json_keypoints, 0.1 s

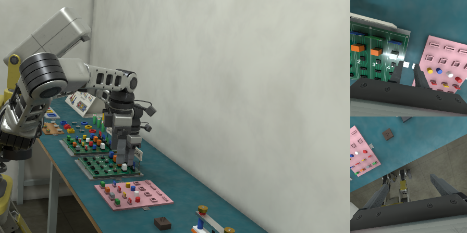R 321 -243 284, 0 0 -100, 0 -100 0, 110. L 446 227 82, 0 0 -100, 23 -97 0, 29. Base. Camera 133 -1406 695, 28 93 -24, 96 -26 12
{"right": {"points": [321.2, -242.7, 403.6, 321.2, -177.6, 283.6, 321.2, -307.6, 283.5]}, "left": {"points": [446.4, 226.6, 201.5, 452.1, 202.8, 81.5, 440.6, 250.6, 81.5]}, "base": [0.0, 0.0, 0.000]}

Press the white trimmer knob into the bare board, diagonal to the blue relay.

{"right": {"points": [321.5, -243.0, 403.5, 321.5, -177.9, 283.5, 321.5, -307.9, 283.4]}, "left": {"points": [450.1, 162.5, 201.7, 455.4, 139.4, 81.7, 444.3, 185.7, 81.7]}, "base": [-0.1, 0.0, 0.000]}
